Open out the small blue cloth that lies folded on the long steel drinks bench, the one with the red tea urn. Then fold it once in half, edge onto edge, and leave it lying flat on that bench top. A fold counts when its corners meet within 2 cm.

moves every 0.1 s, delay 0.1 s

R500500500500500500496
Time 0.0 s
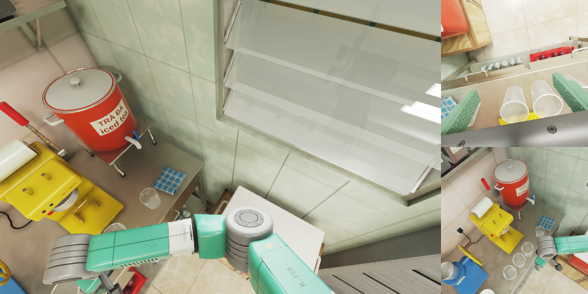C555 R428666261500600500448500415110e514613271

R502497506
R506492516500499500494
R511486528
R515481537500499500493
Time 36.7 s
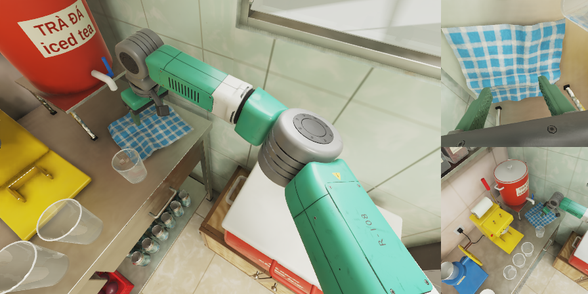C555 R444615356477596515435497424071e526567295

R503548494492508488529
R503538495494507490500e470504492
R502525496496505493500e478501494
R501512499e489500497
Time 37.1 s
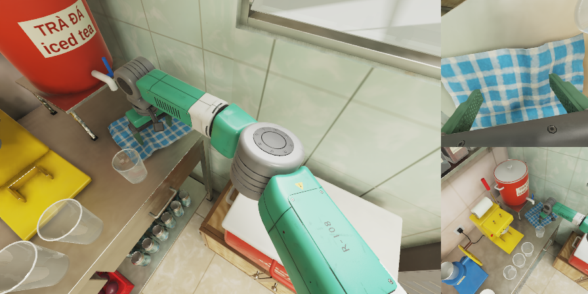C555 R445631353492599508428500431100e515570292

Re496502499
hold
hold
R501500500
R501502500
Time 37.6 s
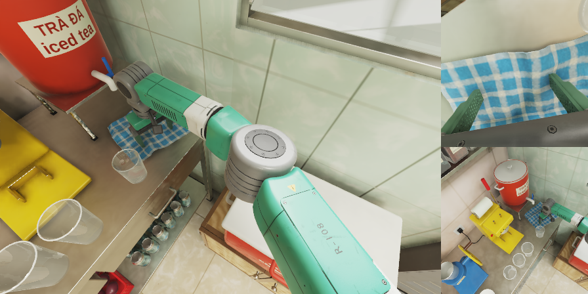C555 R445632353493599508428500431100e514570291

R500504500
R499505500
R499505500
R500505500
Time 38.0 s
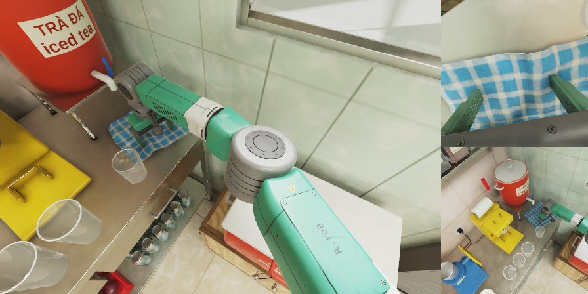C555 R445634353492599508428500431100e514571291

R501505500
R500505500
R500500500
hold
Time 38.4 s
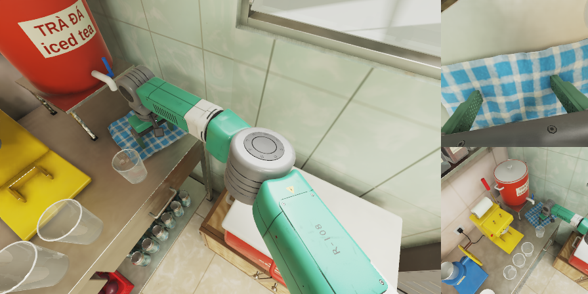C555 R445635353492599508428500431100e514572291

hold
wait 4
R500501500
R501502500
R506502501500497500500
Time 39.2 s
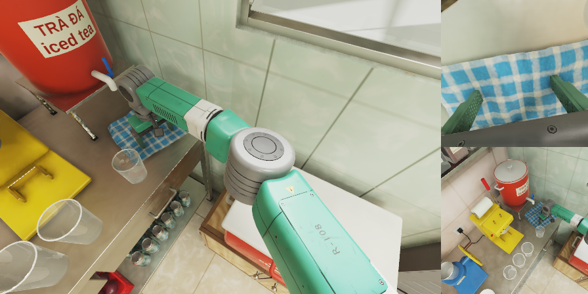C555 R445635353492599508428500431100e514572291

R512502502500495500500
R517502500500492500500
R519502495500490500500
R520502491499488499500
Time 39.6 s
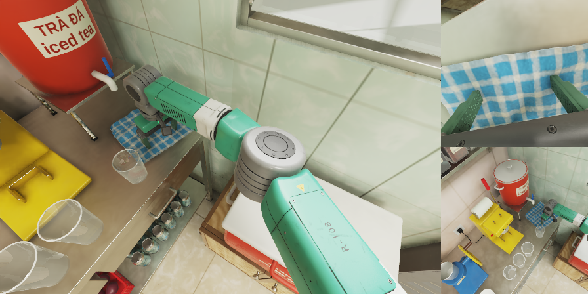C555 R451635353492599507435500424100e522573293

R520502489499488499500
R517502489500489500500
R513502490500491500500
R508502493500494500500
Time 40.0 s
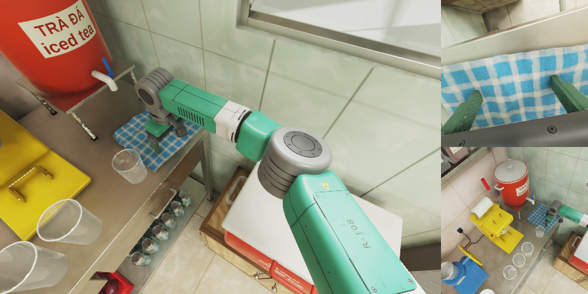C555 R457635349491599506447500415100e532575294

hold
hold
hold
R500492499
R497482499500501500490e499488502
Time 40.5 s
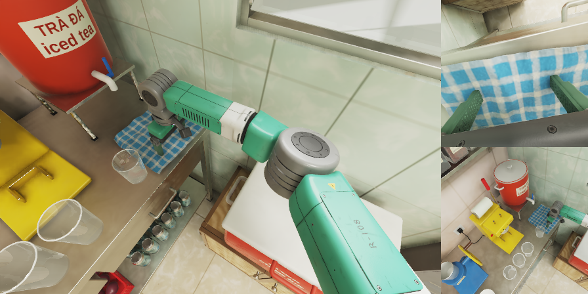C555 R458635349491599506449500414100e533576294

R486473499502506501488
R474470498503512503477
R464471496505516505500
R460473496506518505485
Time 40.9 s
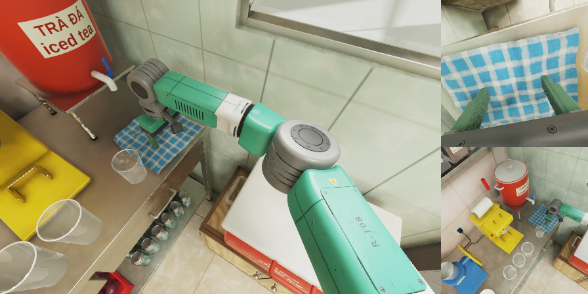C555 R451625348489599509440501420074e529570295

R456480498507520506500
R453489499508521507490e469493494
R455497500508519508500e470496493
R460500501508517507496
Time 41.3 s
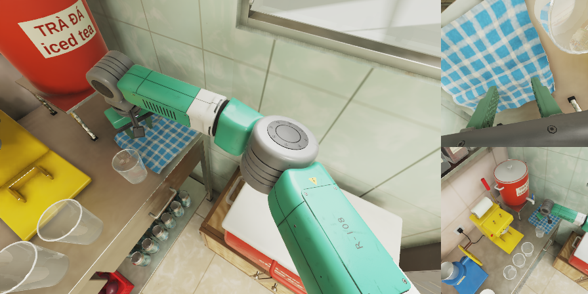C555 R435618347486597521422502438049e520567293

R469502502507513506500
R478502501505509504500
R489502501
R496500500501501501500
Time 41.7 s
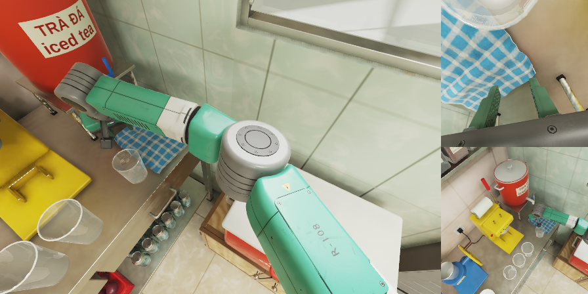C555 R422618348483593533411500455045e509567290

R500500500
hold
hold
R491508503501501501496
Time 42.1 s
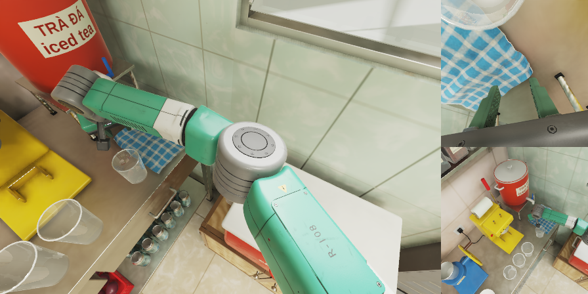C555 R421618348483593533411500455045e509567290

R483516506503502502492
R474525508505503503500
R471527509506503503500
R474525508505503503500
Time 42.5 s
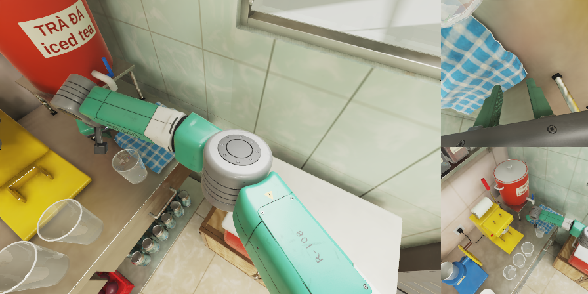C555 R414625350481591538410499457037e499571284

R481518506504502503500
R491509504
R497504502502501500497
R499500501501500500500
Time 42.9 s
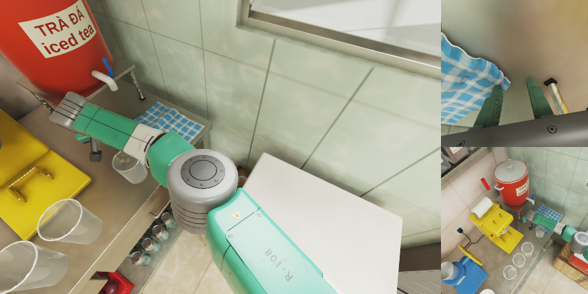C555 R408631352480589542409498459037e492572280

hold
hold
hold
hold
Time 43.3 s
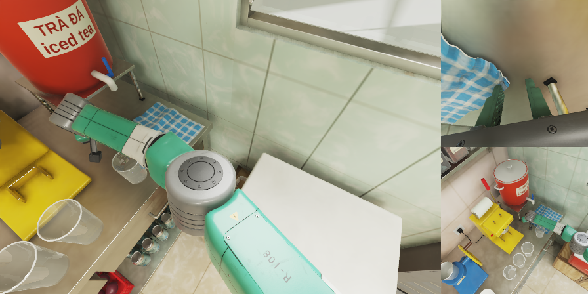C555 R408631352480588543409499459034e491572280

R500501500
R500502500
R500504500
R500505500
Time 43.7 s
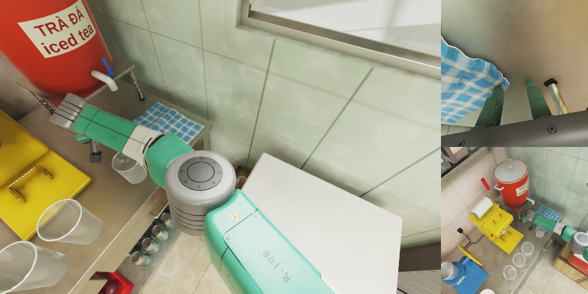C555 R408632352480588543409499459034e491572280

R500505500
R500505500
R500505500
R500505500
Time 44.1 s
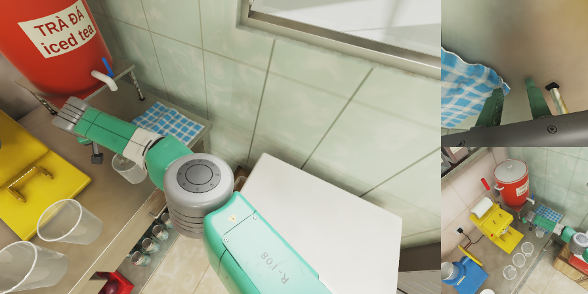C555 R408634352480588543409499459034e491573279

R500500500
hold
hold
hold
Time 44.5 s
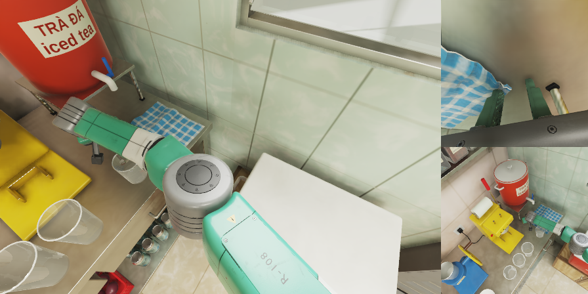C555 R408634352480588543409499459034e491573279

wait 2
R500501499
R500502499500500500492
hold
R502502500499500500489
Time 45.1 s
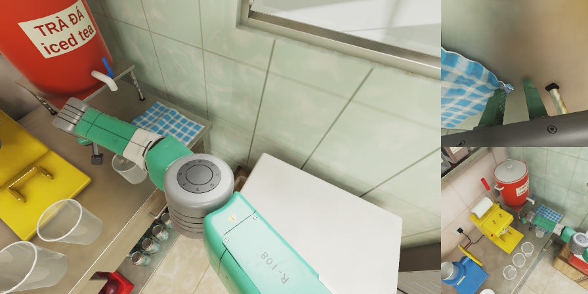C555 R407634352480588543409499459026e491573279

R504502501
R505502502500500501492
R506502502500500501500
R506502502499500501495
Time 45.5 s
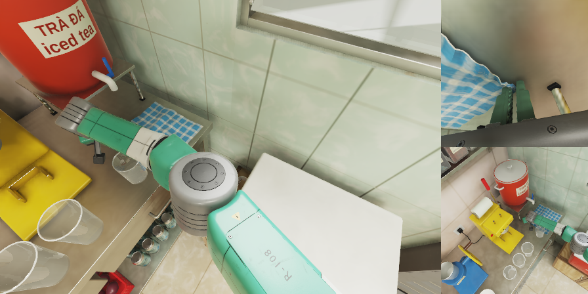C555 R409634353479588542409498459008e493574281

R506502502
R506502503
R506502502
R504502501
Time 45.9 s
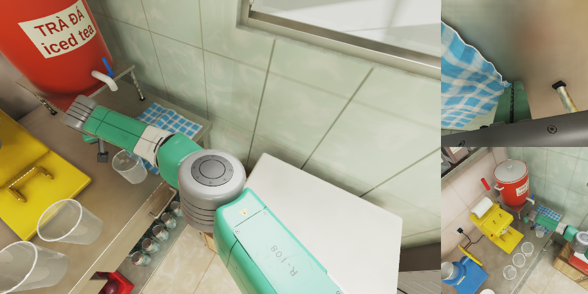C555 R411634354478588542409497459002e496574282

hold
hold
R504495498496504501500
R506489495493507501500
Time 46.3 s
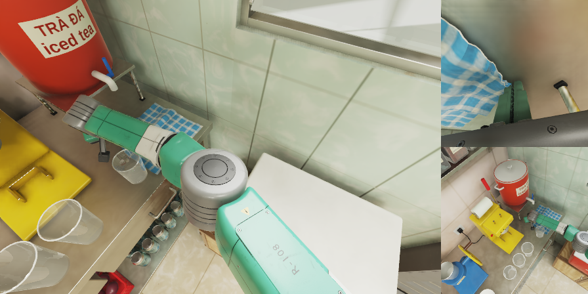C555 R411634353479589541408496461002e496574282

R506485494492507501500
R504486494493506500500
R503492497496504500500
hold
